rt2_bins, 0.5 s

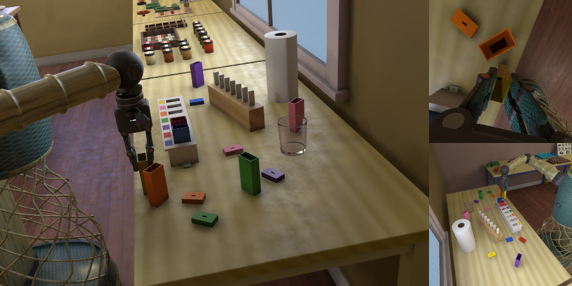R 582 -416 94, 0 0 -100, -98 -18 0, 24. Camera 802 -1383 604, -3 89 -45, 99 -2 -11

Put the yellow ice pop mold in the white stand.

0 132 171 181 129 127 164 211
